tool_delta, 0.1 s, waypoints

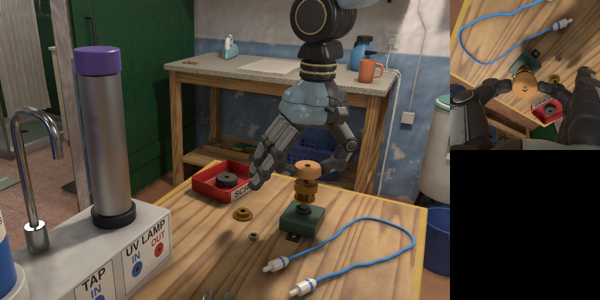R 159 312 658, 0 100 0, -99 0 -17, 44, tips 0 -35 158, 30 108 170, 0 32 160, -30 94 177. Camera 429, 1 38 93, 100 -2 0

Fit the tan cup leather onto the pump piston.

R499500508500500502485t500506499i500500500m500490497r500500500
